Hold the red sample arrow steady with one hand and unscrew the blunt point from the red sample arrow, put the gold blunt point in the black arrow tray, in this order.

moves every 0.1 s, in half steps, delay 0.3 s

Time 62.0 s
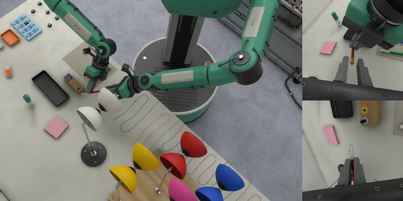C566 R454833408467575443551565556006e407764500 L470822406417555508538546580009e594743394

L502496501561460496500
L502496501590440493500
L502496501602432491500
L502496501604432492500e517532496
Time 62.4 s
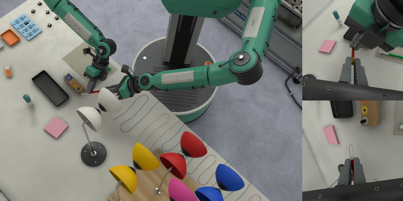C566 R454833408467575443551565556006e407764500 L470822406417555508532537587007e594743394

L502496501601432493500e519544496
L502496501600432492500
L502496501601432493500
L502496501603432494500
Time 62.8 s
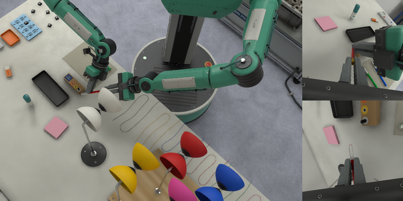C566 R453833408467575443552565556006e407764500 L470822406417555508486465593007e596746394

L502498501601432493500
L502496501601434493500e525594520
L501496503601434493500
L501496503602432491500
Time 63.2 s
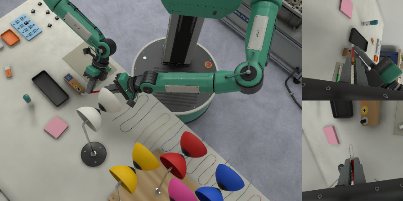C566 R454833408467575443551565556006e406764501 L470822406417555508449419530007e603761393

L501496503602432491500
L502496501601432493500
L502496501601432493500
L502496501603432494500
